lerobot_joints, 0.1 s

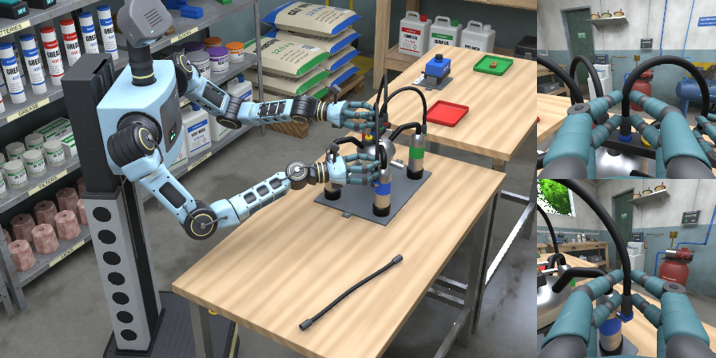R joints 27 1 -31 82 -44 -24 145, 687 -25 192, 98 20 3, 20 -98 2, 6, tips 19 -10 131, 19 12 131, -19 13 130, -19 -12 130. L joints 31 27 -31 99 -4 -28 131, 682 146 262, 97 -26 1, -26 -97 0, 6, tips 19 10 131, 19 -12 131, -19 -13 130, -19 12 130. Torso joints 661. Base. Camera 608 -1632 1179, -12 84 -54, 99 11 -5
{"right_j1.pos": 26.7, "right_j2.pos": 0.7, "right_j3.pos": -31.5, "right_j4.pos": 82.2, "right_j5.pos": -44.1, "right_j6.pos": -24.3, "right_j7.pos": 144.6, "right_grip.pos": 6, "right_thumb_x.pos": 18.9, "right_thumb_y.pos": -10.3, "right_thumb_z.pos": 131.5, "right_index_x.pos": 18.6, "right_index_y.pos": 12.2, "right_index_z.pos": 131.4, "right_middle_x.pos": -18.6, "right_middle_y.pos": 12.6, "right_middle_z.pos": 130.1, "right_ring_x.pos": -18.6, "right_ring_y.pos": -12.5, "right_ring_z.pos": 130.3, "left_j1.pos": 31.2, "left_j2.pos": 27.5, "left_j3.pos": -30.7, "left_j4.pos": 99.4, "left_j5.pos": -4.1, "left_j6.pos": -28.1, "left_j7.pos": 130.9, "left_grip.pos": 6, "left_thumb_x.pos": 18.9, "left_thumb_y.pos": 10.4, "left_thumb_z.pos": 131.4, "left_index_x.pos": 18.6, "left_index_y.pos": -12.1, "left_index_z.pos": 131.2, "left_middle_x.pos": -18.6, "left_middle_y.pos": -13.4, "left_middle_z.pos": 130.2, "left_ring_x.pos": -18.6, "left_ring_y.pos": 11.7, "left_ring_z.pos": 130.4, "t1.pos": 660.6, "forward.pos": 0.0, "left.pos": 0.0, "turn_left.pos": 0.0}

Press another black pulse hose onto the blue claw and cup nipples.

{"right_j1.pos": 26.2, "right_j2.pos": -0.4, "right_j3.pos": -30.7, "right_j4.pos": 79.8, "right_j5.pos": -46.6, "right_j6.pos": -23.3, "right_j7.pos": 146.2, "right_grip.pos": 0, "right_thumb_x.pos": 19.0, "right_thumb_y.pos": 31.5, "right_thumb_z.pos": 96.0, "right_index_x.pos": 18.6, "right_index_y.pos": -40.0, "right_index_z.pos": 71.9, "right_middle_x.pos": -18.6, "right_middle_y.pos": -36.5, "right_middle_z.pos": 77.2, "right_ring_x.pos": -18.6, "right_ring_y.pos": 36.4, "right_ring_z.pos": 76.5, "left_j1.pos": 30.6, "left_j2.pos": 26.8, "left_j3.pos": -30.9, "left_j4.pos": 97.7, "left_j5.pos": -4.4, "left_j6.pos": -27.1, "left_j7.pos": 131.1, "left_grip.pos": 0, "left_thumb_x.pos": 18.9, "left_thumb_y.pos": -31.5, "left_thumb_z.pos": 95.1, "left_index_x.pos": 18.6, "left_index_y.pos": 39.9, "left_index_z.pos": 71.8, "left_middle_x.pos": -18.6, "left_middle_y.pos": 37.1, "left_middle_z.pos": 76.4, "left_ring_x.pos": -18.6, "left_ring_y.pos": -37.7, "left_ring_z.pos": 75.5, "t1.pos": 658.9, "forward.pos": 0.1, "left.pos": 0.1, "turn_left.pos": 0.0}
